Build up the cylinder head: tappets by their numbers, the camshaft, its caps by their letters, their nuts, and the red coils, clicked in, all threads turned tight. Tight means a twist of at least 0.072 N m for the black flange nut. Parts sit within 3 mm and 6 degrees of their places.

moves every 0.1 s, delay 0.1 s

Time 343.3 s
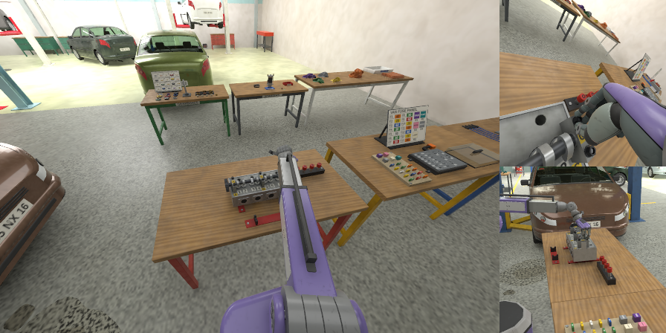C542 R557676447500600501565499576003t512538622i524558622m506554622r492529565l484531557e540625398

R500499500500509501500t507506498i498497499l500500502
R500499500499508501500t504508497i498496499
R500500500499509500500t503508497m500499500
R500500499500515500500t502509497i499495499m500498499l501500501
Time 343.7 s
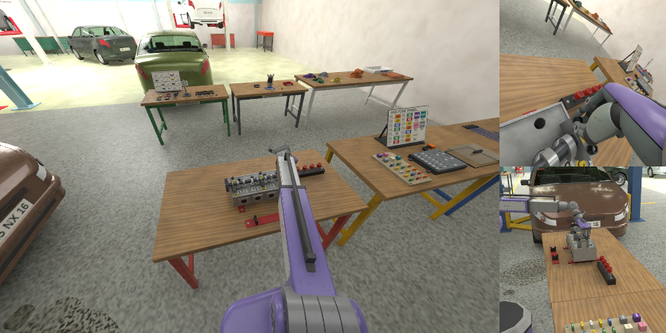C542 R557676447500600500574500568004t516537622i524558622m506555623r492529565l483531557e538625400

R500500499500520500500t502511496i499494499l501500500
R501499499500518500500t503512495m500497498
R501499499500513500500
R501500499500509500500t504510496
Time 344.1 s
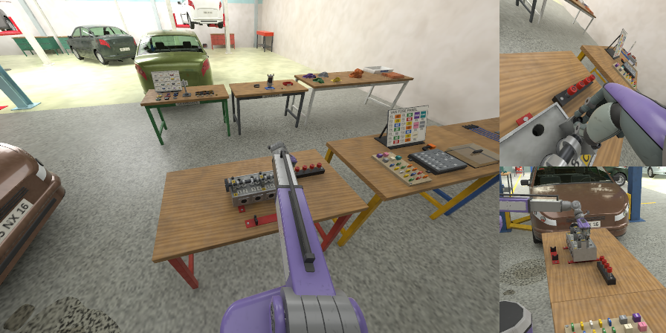C542 R557676447500600501587500549004t515538622i524558622m506556623r492529565l483531557e535625404

R501500499500508500500
R501499499500508500500t505512496i498493498
R500499499500508500500t505514495i498492498m500496499
R500499499500505500500t505516493i498491497m500495498
